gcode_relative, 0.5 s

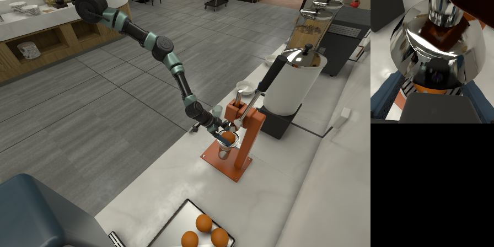R 648 179 189, 57 41 -71, 58 -81 0, 80. Camera 849 -359 887, -45 50 -74, 76 65 -2

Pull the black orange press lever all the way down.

G91 G1 X-22.1 Y-16.3 Z26.3 A-0.1 B-0.4 C0.1 S79.7
